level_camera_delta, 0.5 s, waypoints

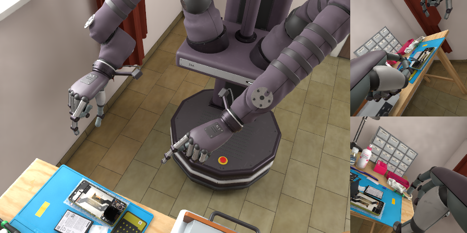R -241 676 517, -20 86 -46, -48 -50 -72, 43, tips 15 1 140, 15 82 140, 7 35 80, -9 32 70, -22 32 62. L 43 726 443, -30 94 -16, 84 34 43, 0, tips 34 -89 105, 30 -117 140, 5 -32 67, -8 -29 61, -21 -30 56. Camera 839, 0 77 63, 100 0 0

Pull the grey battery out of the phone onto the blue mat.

done
